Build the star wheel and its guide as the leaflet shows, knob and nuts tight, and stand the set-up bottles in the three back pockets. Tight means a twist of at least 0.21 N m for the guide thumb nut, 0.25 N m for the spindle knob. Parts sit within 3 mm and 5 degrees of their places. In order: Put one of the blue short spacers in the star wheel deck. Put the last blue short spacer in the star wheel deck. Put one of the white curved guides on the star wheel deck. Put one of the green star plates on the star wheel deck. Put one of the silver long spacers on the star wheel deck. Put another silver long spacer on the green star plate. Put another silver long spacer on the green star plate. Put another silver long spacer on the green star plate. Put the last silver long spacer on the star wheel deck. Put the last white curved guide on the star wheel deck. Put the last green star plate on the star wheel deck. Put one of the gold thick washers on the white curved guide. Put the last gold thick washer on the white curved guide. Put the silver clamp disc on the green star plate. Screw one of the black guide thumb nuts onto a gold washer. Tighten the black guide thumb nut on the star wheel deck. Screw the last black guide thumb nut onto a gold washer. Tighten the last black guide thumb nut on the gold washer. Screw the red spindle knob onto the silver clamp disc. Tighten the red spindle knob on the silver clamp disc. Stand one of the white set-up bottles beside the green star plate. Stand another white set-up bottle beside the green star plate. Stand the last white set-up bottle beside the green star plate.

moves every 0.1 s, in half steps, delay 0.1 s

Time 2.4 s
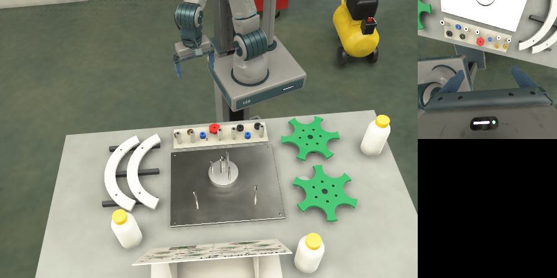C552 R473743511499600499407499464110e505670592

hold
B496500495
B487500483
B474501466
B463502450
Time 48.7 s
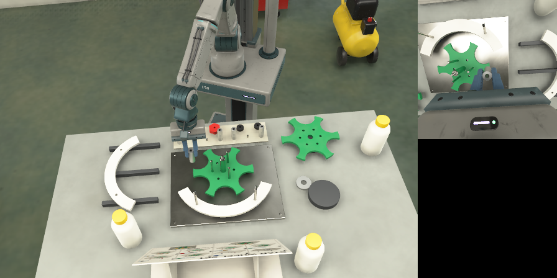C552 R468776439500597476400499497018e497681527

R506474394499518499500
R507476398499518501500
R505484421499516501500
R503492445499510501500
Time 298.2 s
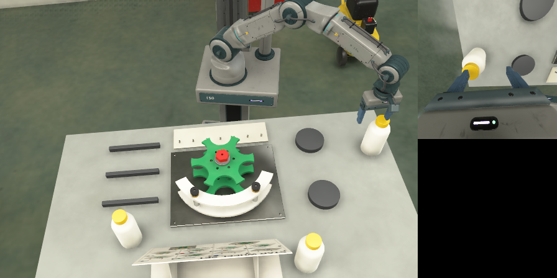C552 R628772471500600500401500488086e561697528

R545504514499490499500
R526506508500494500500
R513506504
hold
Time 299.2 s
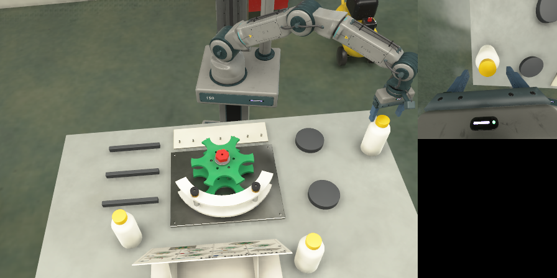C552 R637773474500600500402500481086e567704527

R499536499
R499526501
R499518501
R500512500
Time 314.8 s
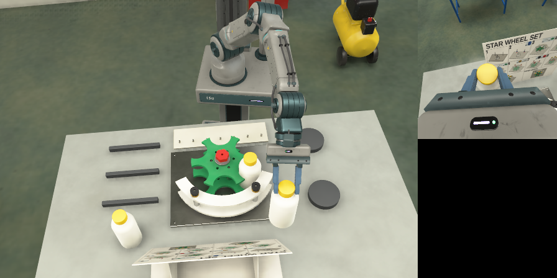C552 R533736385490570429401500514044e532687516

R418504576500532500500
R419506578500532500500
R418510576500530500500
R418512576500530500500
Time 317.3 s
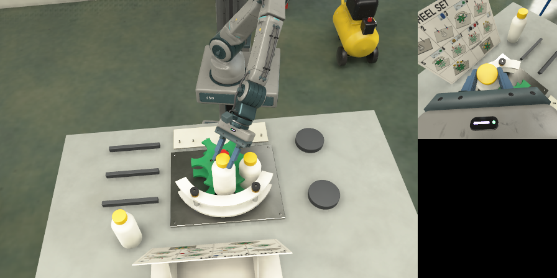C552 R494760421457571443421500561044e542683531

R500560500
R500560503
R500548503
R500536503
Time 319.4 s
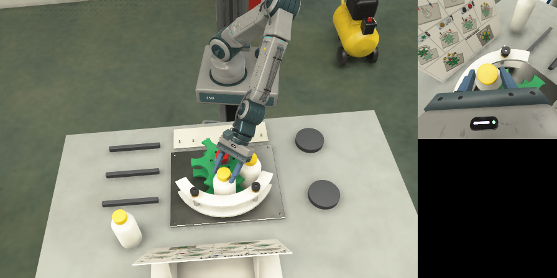C552 R494778421457571444420500561056e546689523

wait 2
R500474500
R497448500500500500530
R489438497
R472444492
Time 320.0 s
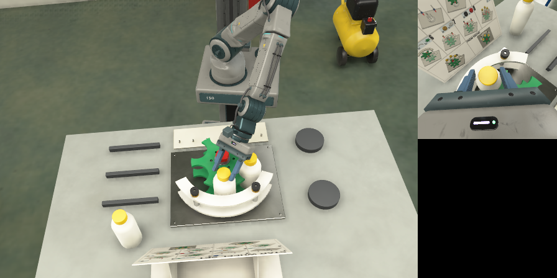C552 R494772421457571443420500560065e545687526

R442462477
R416480466
R402494460
R402500460
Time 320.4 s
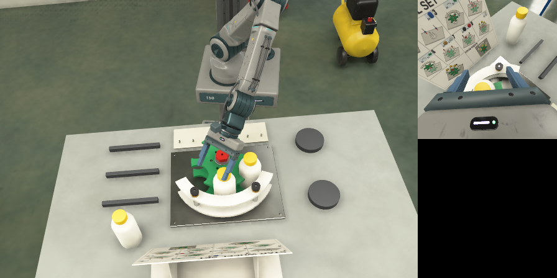C552 R480764415457571444421500561086e531684521

R403502462
R402504460
R402508460499502499500
R402510460
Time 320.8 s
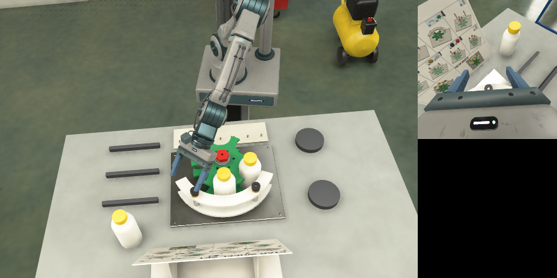C552 R461764408457571444421500561086e519685513

R403508462
R403510462
R403510462499500501500
R403512462
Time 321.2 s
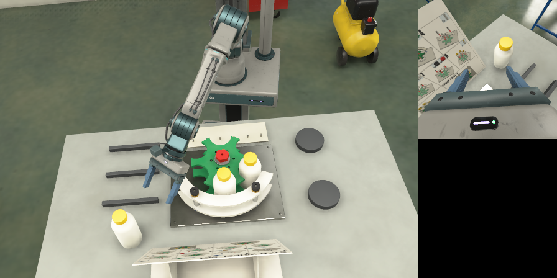C552 R438767398457571444421500562086e499693502

R403512462
R406512462500502500500
R422512469
R443514475
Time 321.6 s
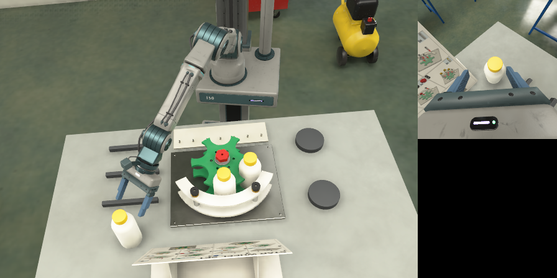C552 R419769391456571445422500563086e487701497

R466510486
R484508493
hold
hold
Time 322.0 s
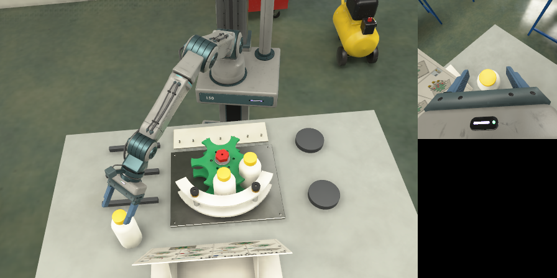C552 R411771387456571445422500563086e480708494

R500500500
hold
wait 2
R500520500
R500538500
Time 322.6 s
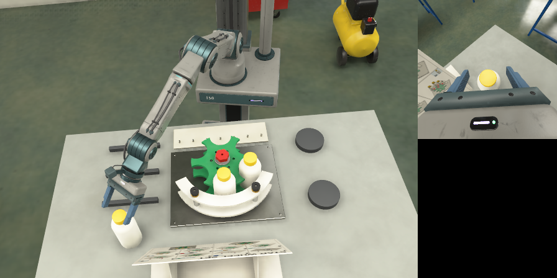C552 R411773387455570445422500563086e480708493

R500542500
R501530499
R501518501
R500512500
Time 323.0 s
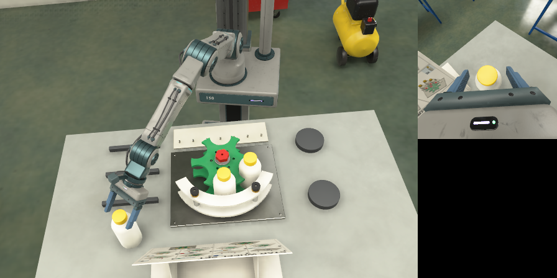C552 R411779387456570445422500563086e480710492

R500506500
hold
hold
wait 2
R500500500500500500460
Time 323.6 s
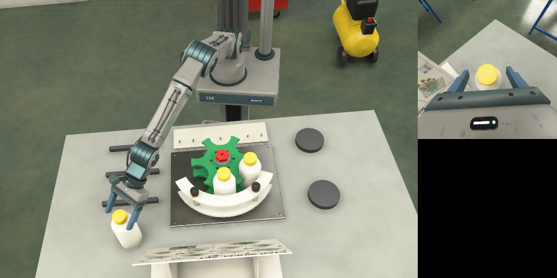C552 R411781387456570445422500563086e480711491

R500500500500500500460
R500500500500500500460
R500500500500500500460
R500500500500500500460
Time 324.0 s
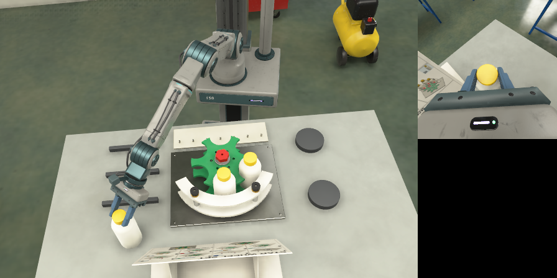C552 R411781387456570445422500563044e480711491

R500500500500500500460
R500500500500500500490
R500500500500500500490
R500500500500500500490
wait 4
R499472501
R503440503
R514410511497502500500
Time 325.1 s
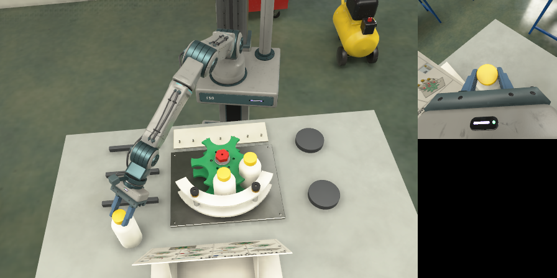C552 R411778387456571445422500563044e480709493

R531402525497504500500
R549414539499508501500
R563428550499510501500
R574442558500512500500
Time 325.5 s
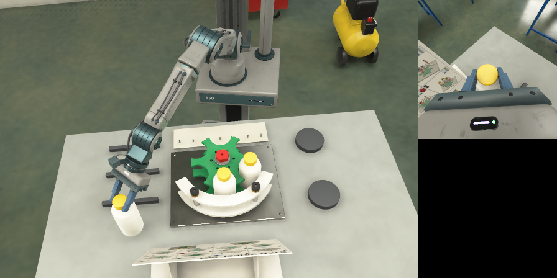C552 R416762392454570446424500565044e486700498

R577446561500512500500
R577450564500514500500
R579454563499514501500
R580456564499512501500
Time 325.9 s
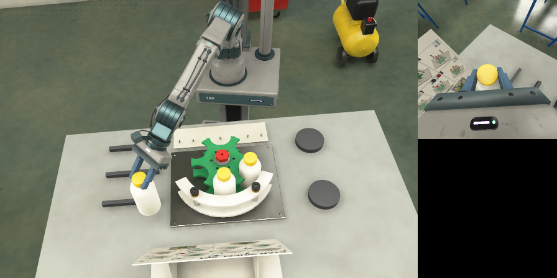C552 R435749406449571451431500572044e508685512

R580460564500512500500
R580462567500514500500
R582468565500514500500
R584476565499514499500
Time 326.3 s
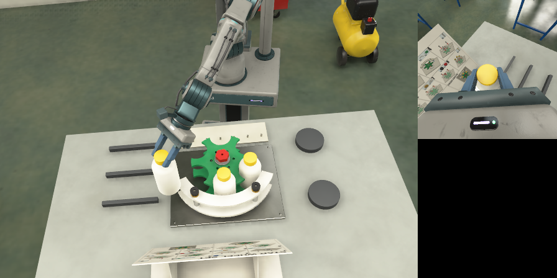C552 R452741420444570456438500578044e521678525

R583490564497514500500
R567514554499512501500
R550532540501508501500
R526532519
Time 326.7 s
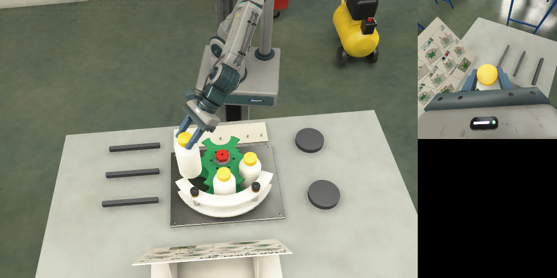C552 R468742432441570460445501583044e530676536

R509520508500502500500
R500508503
hold
hold
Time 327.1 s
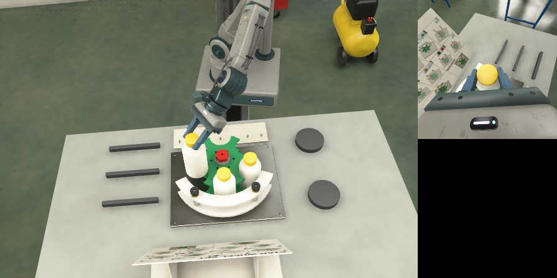C552 R470746434441571461446501584044e532676535

hold
hold
R500516500
R500534500
R500534500
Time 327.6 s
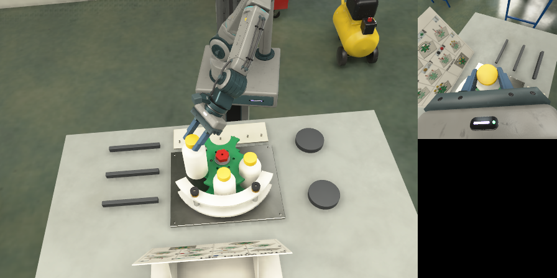C552 R470749433441570461446501584044e532677535

R501522501
R500514503
R501516501
R501524501
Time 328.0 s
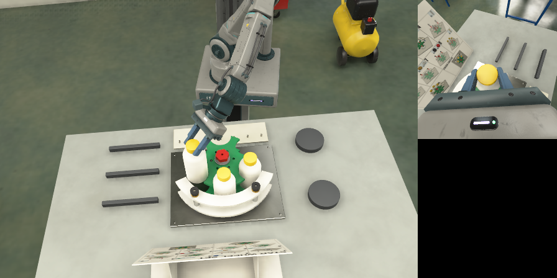C552 R470755433441570461446501584044e535679531

R501530501
R499542501
R499554501
R501560501
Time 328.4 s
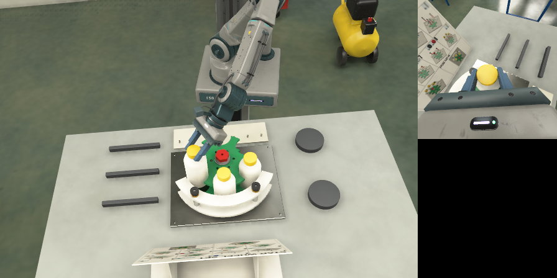C552 R469763433441570461446501584044e537681528

R503558500
R500550503
R500538503
R501524501
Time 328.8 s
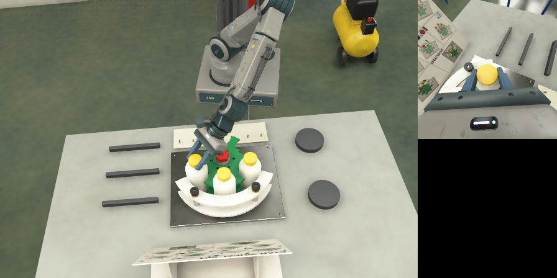C552 R470775433441570461446501584044e541687522

R500512503
hold
hold
hold
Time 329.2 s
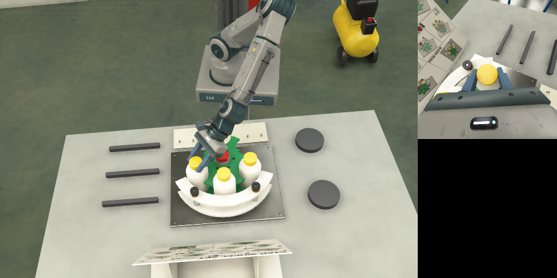C552 R470778433441570461446501584044e542689520

R500498500500500500500 B500500500
hold
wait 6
R501496501500500500515
R500500500500500500512
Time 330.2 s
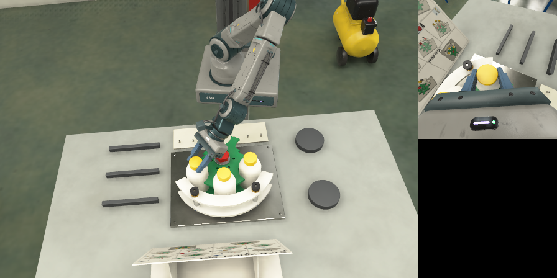C552 R470777433441570461446501584058e542689520

hold
hold
hold
hold
hold
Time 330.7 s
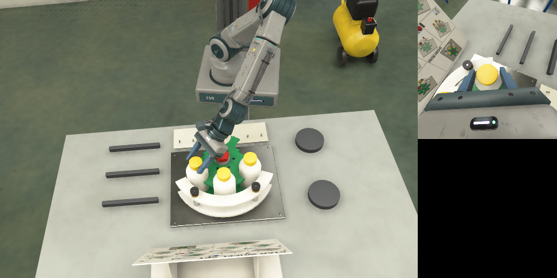C552 R470778433441570461446501584056e542689520

R499472501
R499442504501500499500
R502422516
R507416530500500500534
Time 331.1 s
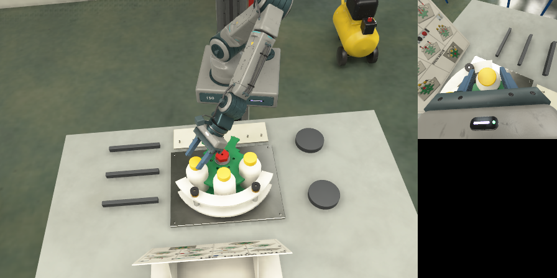C552 R469770434441571461446501584056e540686523

R515428559
R520448586
R518466593e489462601
R518478587e486470595
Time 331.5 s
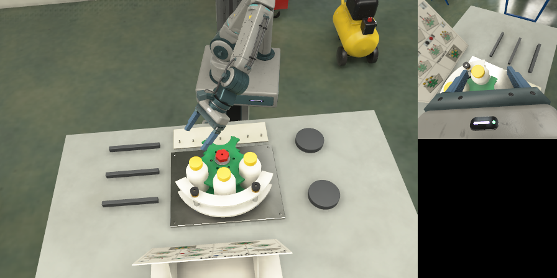C552 R473756448441571461445501584090e537676541

R517486580e490480588
R515490576
R512494559
R508500535
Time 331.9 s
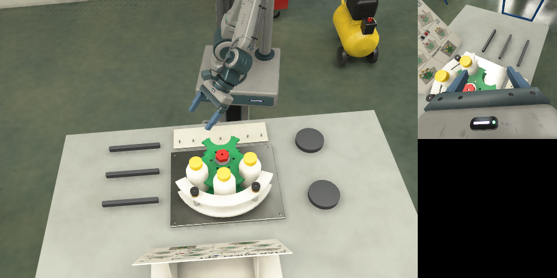C552 R476752464441571461445501584090e535671560

R503504514
hold
hold
R501500501
hold
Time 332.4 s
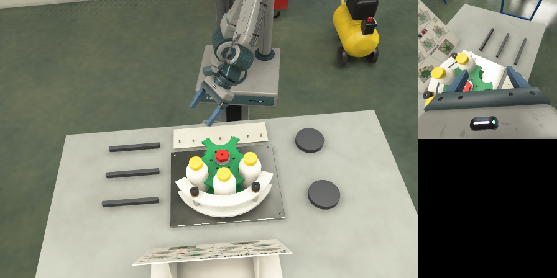C552 R477753467441571461446501584090e537672565

R500500500
hold
hold
hold
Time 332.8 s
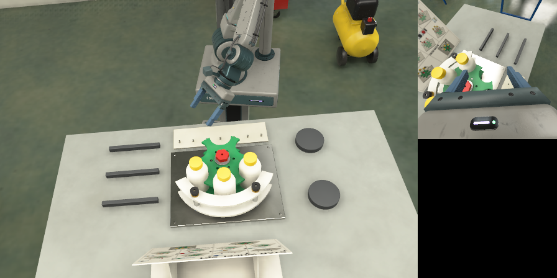C552 R477753468441571461446501584090e537672565

hold
hold
hold
hold
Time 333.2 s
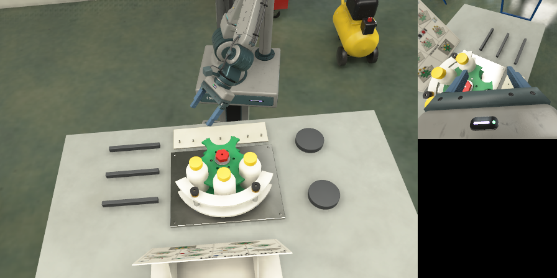C552 R477753468441571461446501584090e537672565

done
